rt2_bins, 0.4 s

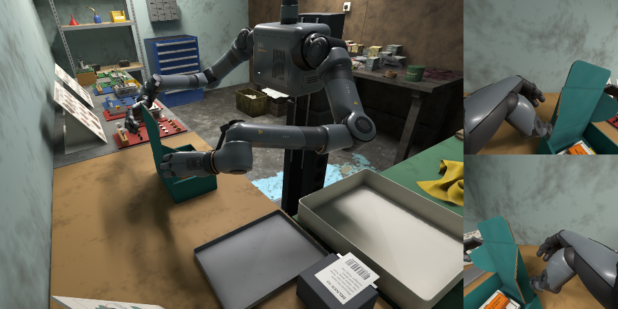R 631 -149 191, -5 84 -55, 96 19 22, 43, tips 17 17 124, 26 77 125, 6 77 124, -15 77 121. L 618 189 189, 4 -84 -54, -97 9 -22, 44, tips 17 -16 123, 26 -76 125, 6 -76 125, -15 -77 121. Base. Camera 797 857 597, -42 -76 -50, -86 50 -5

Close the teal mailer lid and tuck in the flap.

0 128 128 127 130 130 127 140 128 128 128 128 128 128 128 128 128 128 128 128 128 128 127 127 131 129 141 128 128 128 128 128 128 128 128 128 128 128 128 128 128 128
